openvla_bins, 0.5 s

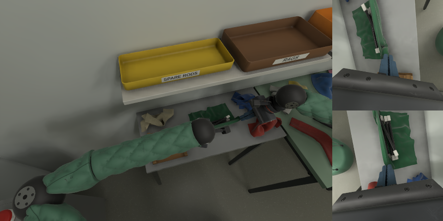R 363 34 732, -40 40 82, -29 -91 30, 2. L 167 104 703, 26 17 95, -13 98 -14, 2. Base. Camera 748, -3 -52 -85

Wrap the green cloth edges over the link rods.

127 125 129 125 130 141 9 127 126 128 126 125 110 0 128 128 128
